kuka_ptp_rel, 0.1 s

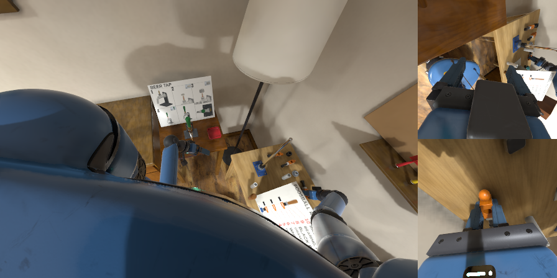R joints 42 28 32 17 -54 -75, 471 -496 22, 24 11 -97, -40 92 0, 23. L joints 26 -17 112 38 -91 -12, 379 208 198, 33 -53 -78, 10 -80 59, 94. Torso joints 772. Base. Camera 90 27 980, 44 20 -87, 41 -91 0

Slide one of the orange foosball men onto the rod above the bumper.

R: PTP_REL {A1 0.00, A2 0.08, A3 -0.17, A4 0.01, A5 0.07, A6 -0.02}
R: GRIP(0.0)
